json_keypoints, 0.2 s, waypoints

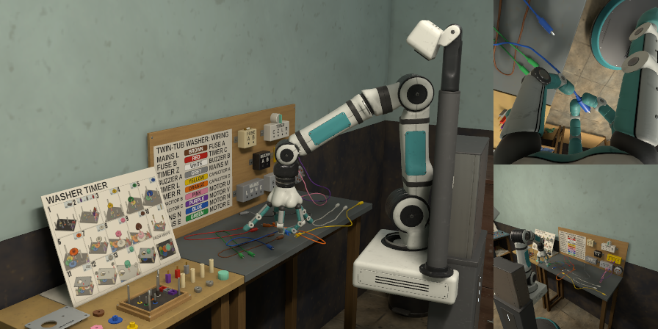R 405 140 97, 3 -1 -100, -74 67 -3, 19, tips 0 -17 132, 111 -36 131, 11 14 133, -11 14 133, -111 -36 131. Base. Camera -268 1811 721, 42 -88 -22, -90 -43 0
{"arm": {"points": [401.9, 141.7, 217.0, 419.6, 127.1, 97.6, 390.4, 153.5, 96.5], "thumb": [0.0, -17.4, 132.4], "index": [110.6, -35.8, 131.3], "middle": [11.1, 13.9, 132.7], "ring": [-11.4, 13.9, 132.8], "little": [-111.2, -35.7, 130.8]}, "base": [0.0, 0.0, 0.000]}

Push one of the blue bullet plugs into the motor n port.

{"arm": {"points": [387.1, 147.8, 228.7, 396.2, 139.3, 108.8, 378.8, 156.3, 108.7], "index": [115.0, -37.3, 127.1], "middle": [0.1, 11.9, 127.7], "ring": [-0.8, 13.3, 128.8], "little": [-114.3, -36.9, 127.6]}, "base": [0.0, 0.7, 0.000]}
